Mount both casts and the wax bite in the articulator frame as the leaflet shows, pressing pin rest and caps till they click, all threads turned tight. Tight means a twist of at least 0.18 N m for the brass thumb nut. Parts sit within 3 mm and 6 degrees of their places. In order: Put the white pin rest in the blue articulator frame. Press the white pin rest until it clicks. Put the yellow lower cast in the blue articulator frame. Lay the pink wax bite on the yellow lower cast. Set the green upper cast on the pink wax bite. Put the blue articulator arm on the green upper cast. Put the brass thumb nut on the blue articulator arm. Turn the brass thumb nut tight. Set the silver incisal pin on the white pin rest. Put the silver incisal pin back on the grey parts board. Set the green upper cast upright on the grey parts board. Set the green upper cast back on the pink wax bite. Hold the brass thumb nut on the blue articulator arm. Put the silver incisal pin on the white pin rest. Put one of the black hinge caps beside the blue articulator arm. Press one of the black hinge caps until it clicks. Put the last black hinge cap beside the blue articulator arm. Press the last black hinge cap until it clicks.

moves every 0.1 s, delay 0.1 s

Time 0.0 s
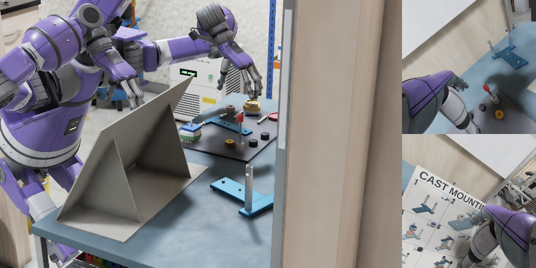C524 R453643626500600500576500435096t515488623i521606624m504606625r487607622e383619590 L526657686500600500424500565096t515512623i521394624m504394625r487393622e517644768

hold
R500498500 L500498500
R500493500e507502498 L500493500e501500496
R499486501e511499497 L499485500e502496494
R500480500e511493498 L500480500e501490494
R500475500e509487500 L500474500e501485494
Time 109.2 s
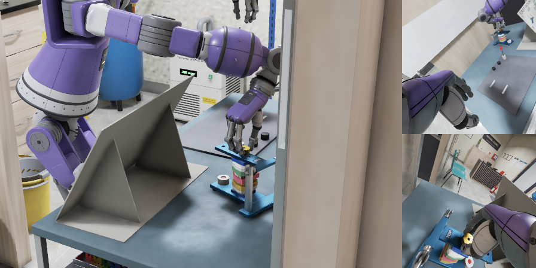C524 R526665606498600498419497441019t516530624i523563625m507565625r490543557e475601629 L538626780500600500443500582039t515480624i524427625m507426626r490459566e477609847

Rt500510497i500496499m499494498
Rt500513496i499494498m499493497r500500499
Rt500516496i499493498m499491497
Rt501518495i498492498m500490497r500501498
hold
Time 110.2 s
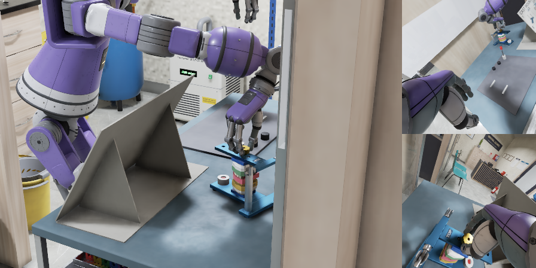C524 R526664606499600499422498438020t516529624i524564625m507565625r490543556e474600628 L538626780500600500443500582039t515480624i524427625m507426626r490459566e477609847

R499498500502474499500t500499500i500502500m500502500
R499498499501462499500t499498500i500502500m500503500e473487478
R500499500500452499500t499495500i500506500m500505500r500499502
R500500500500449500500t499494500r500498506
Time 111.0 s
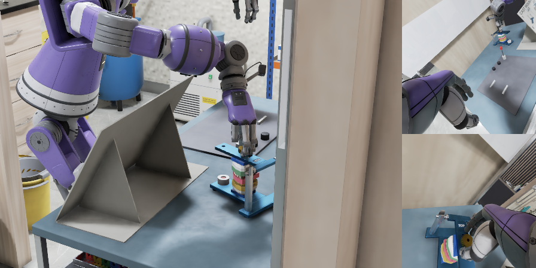C524 R526664606499600500534500406034t515522624i523571625m507571626r490540564e446596611 L538626780500600500443500582039t515480624i524427625m507426626r490459566e477609847

R500500499501447500500
R500500499501447499500
R500500499501450499500r500500501e471503494
R500500499501454499500
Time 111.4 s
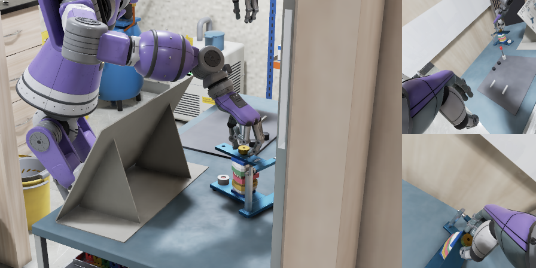C524 R525664606499600500589501454033t515523624i523571625m507571626r490540566e431598608 L538626780500600500443500582039t515480624i524427625m507426626r490459566e477609847

R501499499501460499500
R501500498501462500500
R501499498500463500500
R501500498500462500500
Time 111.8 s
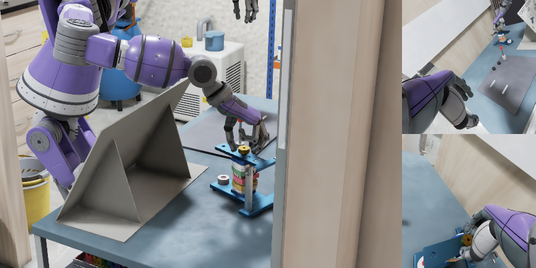C524 R526664606499600500600501507033t515523624i523571625m507571626r490540566e430599607 L538626780500600500443500582039t515480624i524427625m507426626r490459566e477609847

R501500499500460500500
R501500500501456499500e528511505
R501500500501451499500
R500500500500448500500
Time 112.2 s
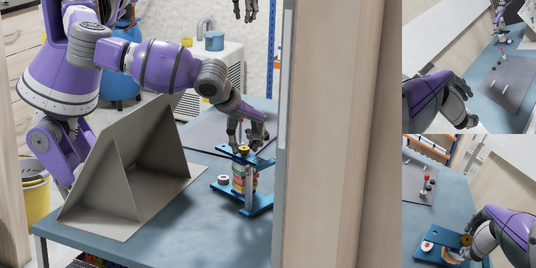C524 R526664606500600500578500562033t515523624i523571625m507571626r490540566e440602609 L538626780500600500443500582039t515480624i524427625m507426626r490459566e477609847

R501498501500452500500
R500500501500462500500
R500501500500474501500
R500500500499487501500
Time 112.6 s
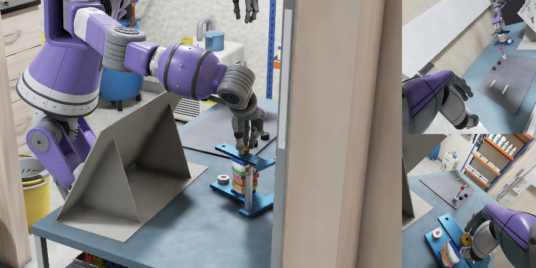C524 R526664606501600501534499594033t515523624i523571625m507571626r490540566e459606617 L538626780500600500443500582039t515480624i524427625m507426626r490459566e477609847

R500500500499496501500
hold
hold
Rt500505500i500495500m500494500
hold
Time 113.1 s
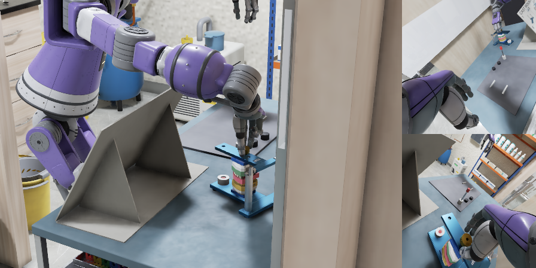C524 R526664606500600500531500595033t515523624i523571625m507571626r490540566e461606618 L538626780500600500443500582039t515480624i524427625m507426626r490459566e477609847

Ri500495500m500494500
Ri500498500m500499500
Rt500511497i500494498m499494497r500500499
Rt502527490i498486495m499487494r500500497
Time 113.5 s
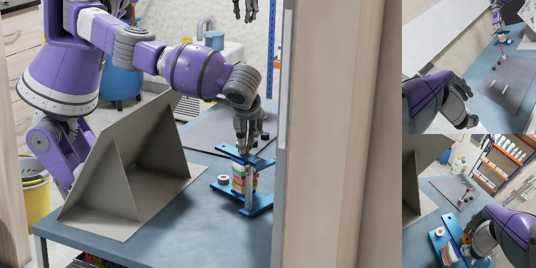C524 R526664606500600500531500595023t515528624i524566626m507565626r490540566e461606618 L538626780500600500443500582039t515480624i524427625m507426626r490459566e477609847

Rt505539481i497480492m499481491
Rt505536483m499484493r500500497
R500500500500505500500t504533485i498481493m499485493r500500497
R499501500500515500500t503525490i498485495m500489495
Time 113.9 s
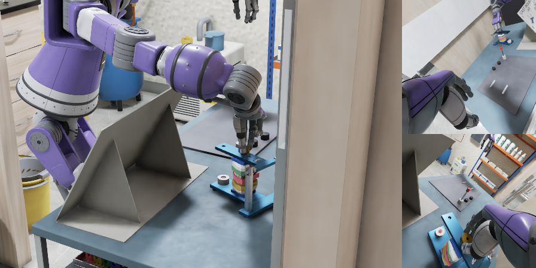C524 R526664606500600500533500594017t515532623i524565625m505562624r490540562e460606617 L538626780500600500443500582039t515480624i524427625m507426626r490459566e477609847

R499502499500527500500t502518494i499489497m501492497r500500497e463493481
R499503499500541500500t502516495i498491498m501494498r500501497
R499503499500548500500t502515495i498491498
R498502499500549500500t502515496i498492498m500495498r500501497
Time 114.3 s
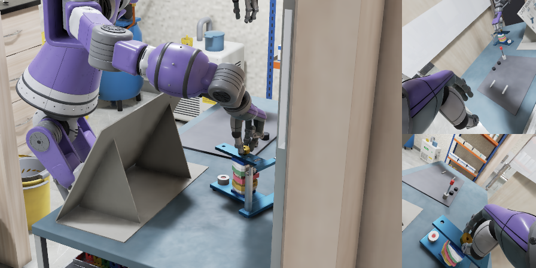C524 R526664606499600500575501566018t514531623i524565625m506562624r490541559e442603610 L538626780500600500443500582039t515480624i524427625m507426626r490459566e477609847

R499503499500545500500t503513496
R499503500500542499500i498491497r500501498
R499503500500540499500t503514496
R499503500500539500500t503516495i498490497m500494498r500502499e489494498
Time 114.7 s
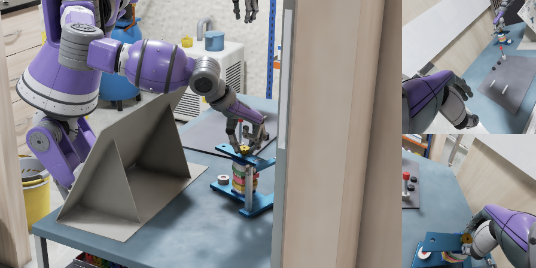C524 R525664606500600500599500512018t514530624i524564625m506562624r490542556e430601607 L538626780500600500443500582039t515480624i524427625m507426626r490459566e477609847

R500503500500539500500t504521493i498489496m500492497
R500502500500540500500t505522492i498488496m500491497
R500502500500543500500t505523492i498487496
R501502500499548501500m499490496
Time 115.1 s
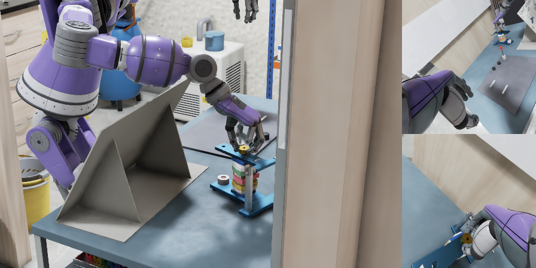C524 R525664606500600501590500457017t514531623i523564625m507562624r490543556e430600607 L538626780500600500443500582039t515480624i524427625m507426626r490459566e477609847

R501502500499553501500t506523492
R501502500499554500500t506522493i499488497m499491497
R500502499499553500500t506521493i499489497m500492497
R500502499499554501500t505520494m500493498
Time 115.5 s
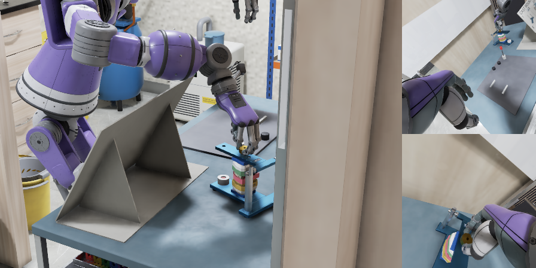C524 R525664606501600501538500407017t514530624i524564625m506561624r490543556e443600610 L538626780500600500443500582039t515480624i524427625m507426626r490459566e477609847

R501503500500554501500t505517495i498491497m500494498e549501521
R501503500500554501500t504514496i498492498m500496499
R500502499499554501500t504512497i498493498m500497499
R500503500499554502500t504511497i499494498e542507528
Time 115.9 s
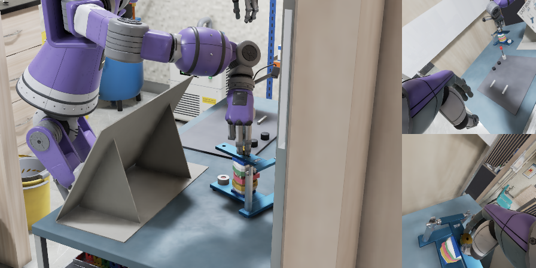C524 R526664606501600500465501406018t515530624i524564625m506561625r490543556e461601618 L538626780500600500443500582039t515480624i524427625m507426626r490459566e477609847

R500502500500549502500
R500502500500538501500m500498499
R499502500500525501500t504514496i499492498m500496499
Rt504516495i498491497m500495498
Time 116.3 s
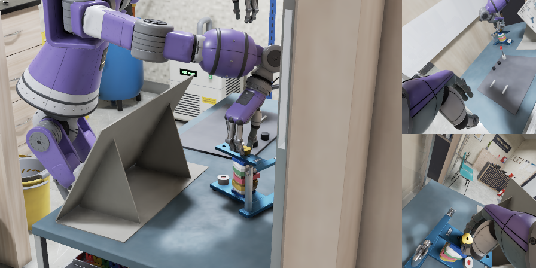C524 R526664606500600500421500439018t515530624i524564625m506562624r490543556e472604627 L538626780500600500443500582039t515480624i524427625m507426626r490459566e477609847

Rt505518494i498490497m500494497
R500502499500501500500m500494498
Rt505518494
Rt504520494i498489497m499493498
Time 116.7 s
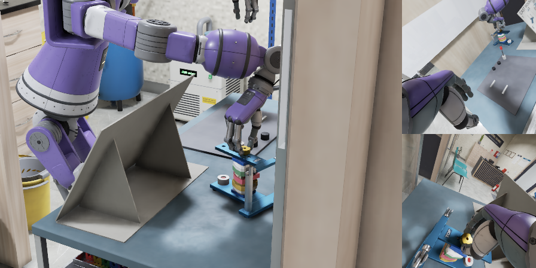C524 R526664606501600500419501441018t515530624i524564625m506561624r490543556e473604627 L538626780500600500443500582039t515480624i524427625m507426626r490459566e477609847

hold
R500502499500499501500t502510498i499494499m500497499
R500501499500496501500t501500500i501500500m501500500
R500500499500490501500t500499500i500501500m501501500
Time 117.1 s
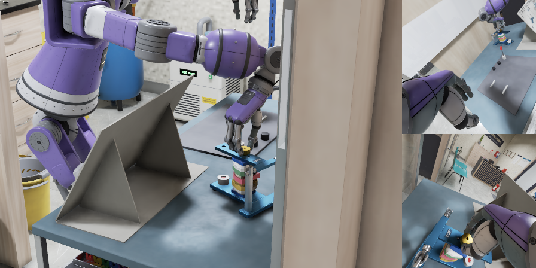C524 R526664606500600500420500440019t515529624i524565625m506562625r490543556e473604627 L538626780500600500443500582039t515480624i524427625m507426626r490459566e477609847

R500500499500481500500t500499500i500502500m500502500
R500500499500469500500t500499500i500502500m500503500
R500499499500457500500t500498500i500503500m500504500e471490478
R500499499500449500500t500495500i500504500m500507500r500498504
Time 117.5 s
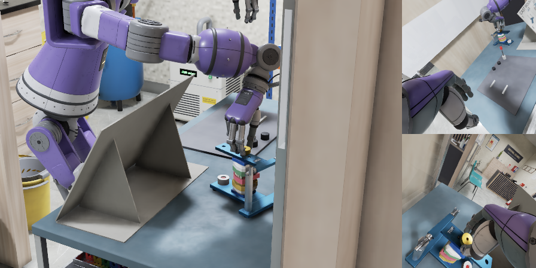C524 R526664606500600500451500413024t516527624i524567625m506565625r490543556e465601621 L538626780500600500443500582039t515480624i524427625m507426626r490459566e477609847

R500500500500447500500t499494500i500503500m500507501r500499505
R499502500500446500500t499497500m500504501r500499505e458496477
R499500500500446500500r500499506
R499500500501446500500
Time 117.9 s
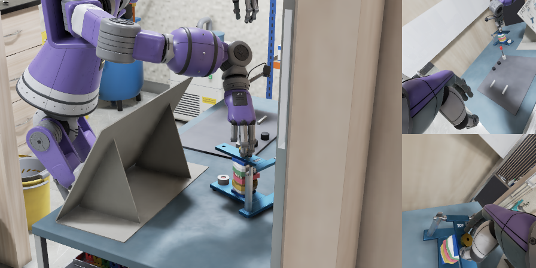C524 R526664606500600499525500403033t515522624i524570625m506571626r490541562e448599612 L538626780500600500443500582039t515480624i524427625m507426626r490459566e477609847

R500499500501445500500r500499504
R500500499501446500500
R500500499500450499500
R500500498501452499500
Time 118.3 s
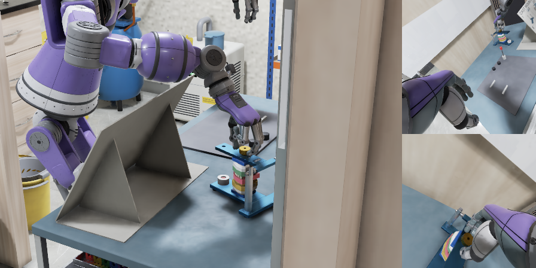C524 R526664606499600499584500446033t515523624i524570625m506571626r490541566e432601608 L538626780500600500443500582039t515480624i524427625m507426626r490459566e477609847

R500500498501457500500e487498498
R500500498501460500500
R501499498501462500500
R500500498501462500500
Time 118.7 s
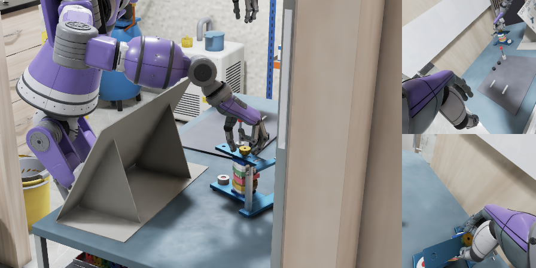C524 R525664606499600500600501502033t515523624i524570625m506571626r490541566e429600607 L538626780500600500443500582039t515480624i524427625m507426626r490459566e477609847

R501500499500462499500
R501500499500457499500
R501500500500450500500
R501500501501447500500
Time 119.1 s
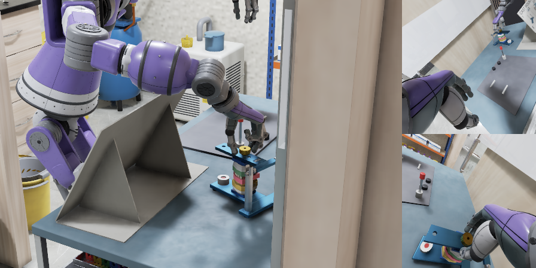C524 R525664605500600499581501558033t515523624i524570625m506571626r490541566e439603609 L538626780500600500443500582039t515480624i524427625m507426626r490459566e477609847

R500500501500448500500
R500500500500453500500
R500500500500461501500
R500500501500473501500
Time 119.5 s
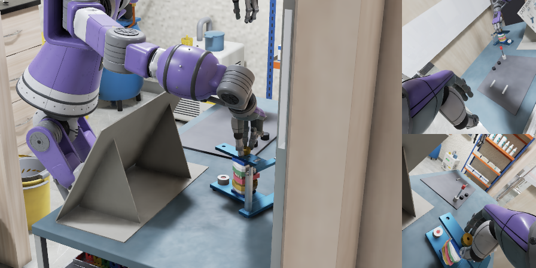C524 R526664605501600501529499596033t515523624i524570625m506571626r490541566e461607619 L538626780500600500443500582039t515480624i524427625m507426626r490459566e477609847

R499500501499487501500
hold
hold
hold
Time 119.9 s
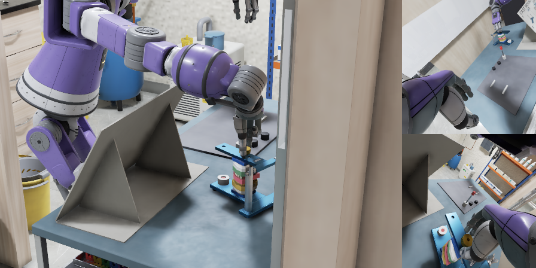C524 R525664605501600500518499598033t515523624i524570625m506571626r490541566e467607622 L538626780500600500443500582039t515480624i524427625m507426626r490459566e477609847

Rt500505500i500495500m500494500
hold
Rt500505500i500494500m500494500
Rt500504500
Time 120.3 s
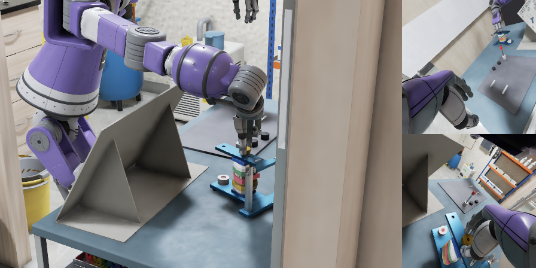C524 R526664605500600500518500598023t515527624i524566626m506566626r490541566e467607622 L538626780500600500443500582039t515480624i524427625m507426626r490459566e477609847

Rt501508498i499496499m500495498
Rt502519494i499491497m500490496r500500497
R500501500500505500500t502517495i499492497m500491496
R500502500500515500500t502517494i499492497r500500497
R499502499500528500500t502518494i498491497m499491496r500500497e458494472
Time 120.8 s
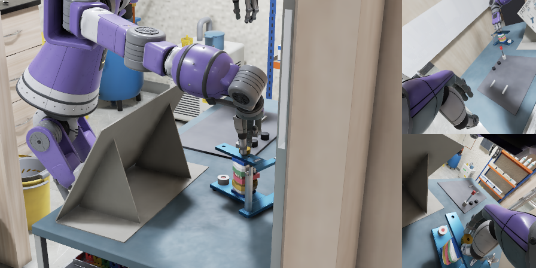C524 R526664606500600500523500597019t515530624i524563625m507564625r490541563e463607619 L538626780500600500443500582039t515480624i524427625m507426626r490459566e477609847

R499502499500541500500
R499503500500550500500t502522492i498489496m499489495r500500497
R499502500500552499500t503525491i498487496m500487495r500501497
R499502499500551499500t503525490
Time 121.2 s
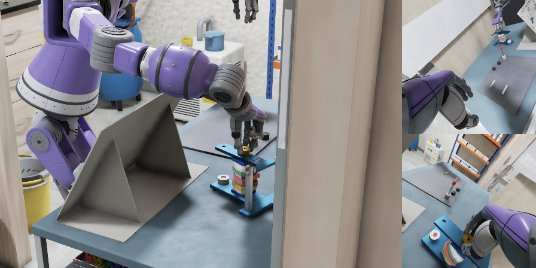C524 R525665606499600499573501568018t515530624i523563625m506563624r490541560e440604609 L538626780500600500443500582039t515480624i524427625m507426626r490459566e477609847

R499502499500546499500r500501497
R500502500501543499500t503524491i498488496m499488495r500501498
R500503500501540499500t502521492i498489496m499489495
R500503500500540500500t502519494m499490496r500501499e492496499
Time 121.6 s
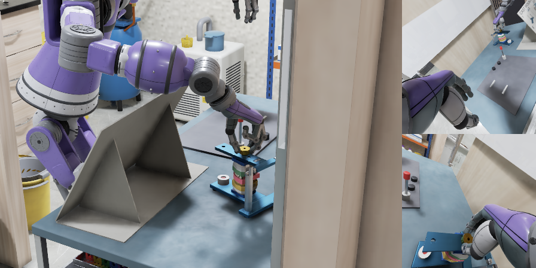C524 R526664606500600500599500511018t515531623i524564625m506564625r490542557e429602607 L538626780500600500443500582039t515480624i524427625m507426626r490459566e477609847

R500502499500539500500t502518494i499490497
R500502499500542500500
R500502499499546500500t502520493
R500502499499551501500t502519493i498490497
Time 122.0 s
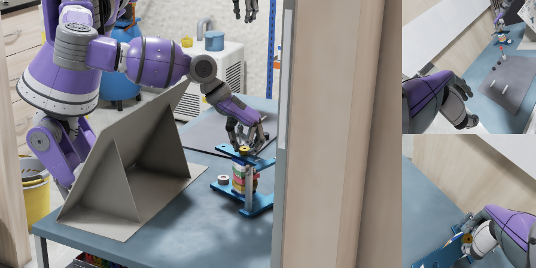C524 R526664606500600501590500456018t515531623i524563625m505564625r490543556e431601608 L538626780500600500443500582039t515480624i524427625m507426626r490459566e477609847

R500502499499554501500
R500502499499555500500t501518494
R500502499499557500500e547501515
R500502500500556501500
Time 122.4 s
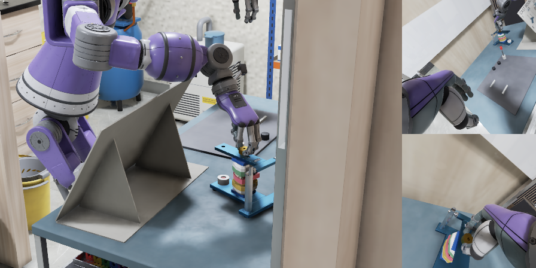C524 R526665606501600501544500410018t515531623i524563625m505564625r490543556e441602610 L538626780500600500443500582039t515480624i524427625m507426626r490459566e477609847

R500502500500556502500e549500523
R500502500500555502500
R500502500499556501500
R499502500499551501500
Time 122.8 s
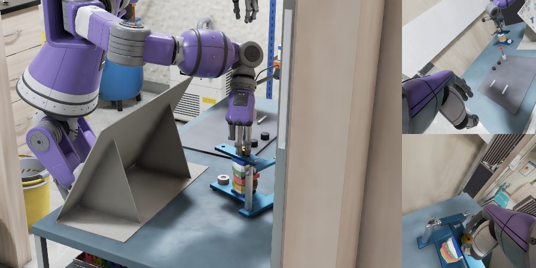C524 R526665606501600501469501405018t515531623i524563625m505564625r490543556e460603618 L538626780500600500443500582039t515480624i524427625m507426626r490459566e477609847

R499502501500541501500e529505524
R499502501500528501500
R499501501500513501500
R499502501500504501500
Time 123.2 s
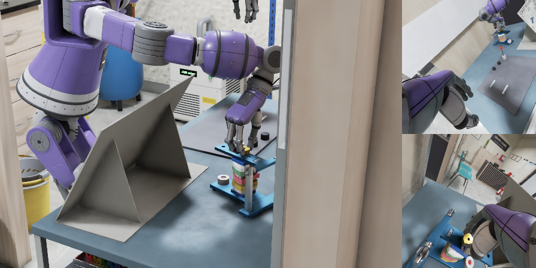C524 R526665606501600500420500440018t515530623i524563625m505563625r490543556e473605627 L538626780500600500443500582039t515480624i524427625m507426626r490459566e477609847

hold
hold
R499501500500498500500t501511497i499495498m500495498
R499500500500494500500t500501500i500499500m500499500
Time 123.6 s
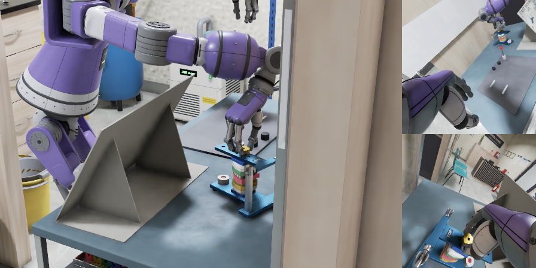C524 R526665606500600500420500440018t515530623i524563625m505563625r490543556e473605627 L538626780500600500443500582039t515480624i524427625m507426626r490459566e477609847

R499499500500486500500t500499500i500501500m500501500
R500499500500477501500t499499500i500502500m500502500
R500499500500464501500t499499500i500502500m500503500
R500500500501453500500t499498500i500502500m500503500
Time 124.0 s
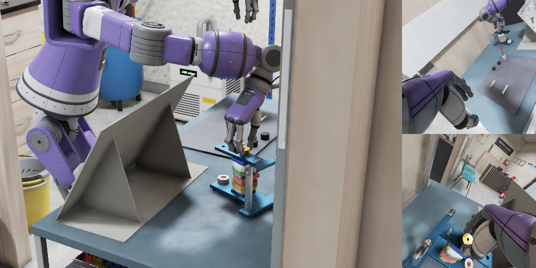C524 R526664606500600499436499423022t515528624i524565625m505565625r490543556e467604622 L538626780500600500443500582039t515480624i524427625m507426626r490459566e477609847

R499500500501449500500t499496500i500503500m500504500e461491474
R499500499500447500500m500503500
R499500500500447500500r500500501
R499500500501447500500t500498500i500502500r500499505
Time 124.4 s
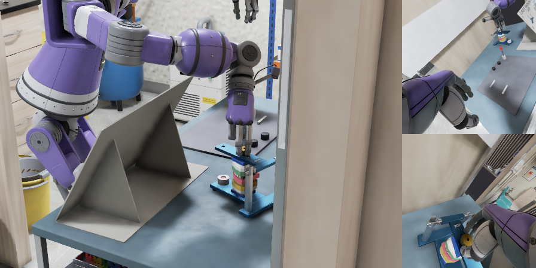C524 R526664606500600499503499400029t514525624i524568625m505569625r490543556e450602613 L538626780500600500443500582039t515480624i524427625m507426626r490459566e477609847

R500500500501447500500m501501500r500497506
R500500499501448499500r500497507e458497488
R500500499501448499500r500499505
R500499499501449499500i499501500r500500504
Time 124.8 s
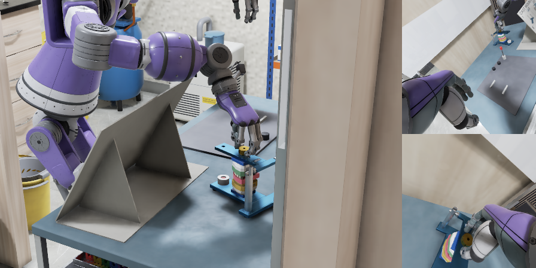C524 R525664606499600500570500429032t514523624i524570625m506570625r490540563e434601608 L538626780500600500443500582039t515480624i524427625m507426626r490459566e477609847

R499500498500452500500
R500500498500457499500
R500500498501461499500
R501500498501462500500
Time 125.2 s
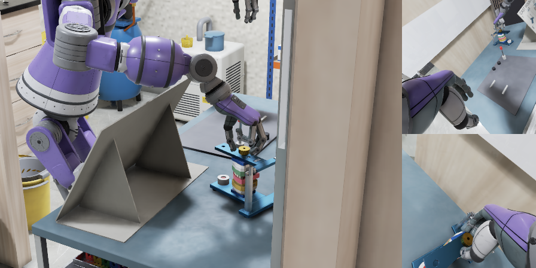C524 R525665606499600499599501487032t514523624i523571625m506570625r490540566e428602607 L538626780500600500443500582039t515480624i524427625m507426626r490459566e477609847

R501499498501462500500
R501500499500458500500
R501499499500454499500
R501500500500451500500
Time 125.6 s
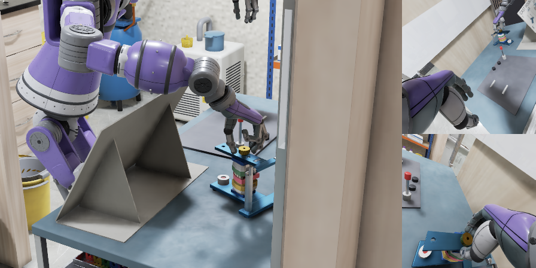C524 R525664605499600499591501542032t514523624i523571625m506570625r490540566e436603608 L538626780500600500443500582039t515480624i524427625m507426626r490459566e477609847

R500500500500450500500
R500500501500452500500
R500500501500461500500
R500500501500474501500
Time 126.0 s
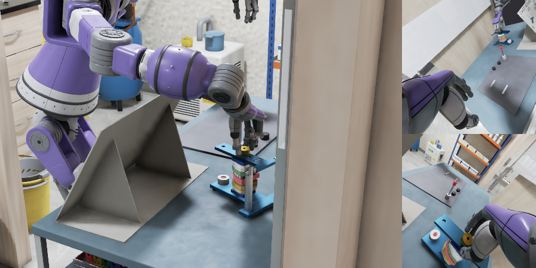C524 R525664605501600500546499589032t514523624i523571625m506570625r490540566e455607615 L538626780500600500443500582039t515480624i524427625m507426626r490459566e477609847

hold
R500500500499496501500
hold
hold
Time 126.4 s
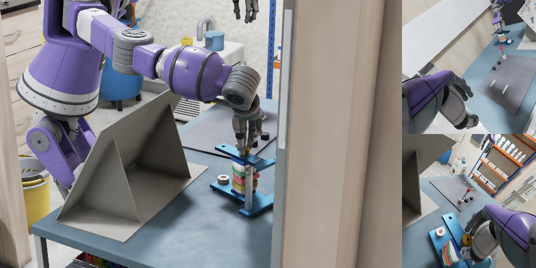C524 R525664606500600500530500595032t514523624i523571625m506570625r490540566e460607618 L538626780500600500443500582039t515480624i524427625m507426626r490459566e477609847

Rt501504500i500497500m500496500
hold
Rm500496500
Rt500503500i500497500m500496500
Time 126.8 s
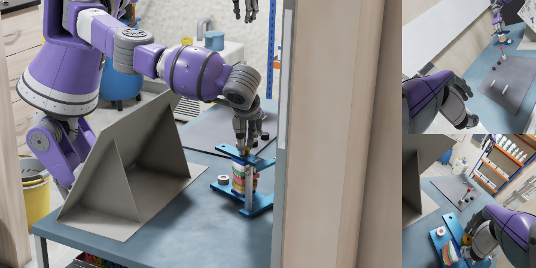C524 R525664606500600500530500595027t515526624i523569625m506568625r490540566e460607618 L538626780500600500443500582039t515480624i524427625m507426626r490459566e477609847

hold
Rt500503500i500497500
Rt500498500i500499500m501500500
Rt501511497i500496499m500494498r500500499
Rt502523492i499491497m499489495r500500497
Rt503532487i498486495m499484493
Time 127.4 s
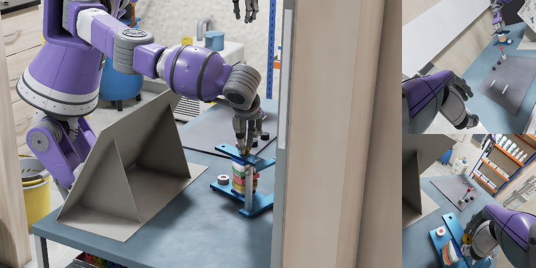C524 R525664606500600500530500595019t515530623i523564625m506564625r490540565e460607618 L538626780500600500443500582039t515480624i524427625m507426626r490459566e477609847

R500501500500505500500m499484493r500500497
R500501500500515500500t504530488i498485495m499483493r500500497
R500502499500528500500m499484493e463495480
R500503499500541500500r500500497
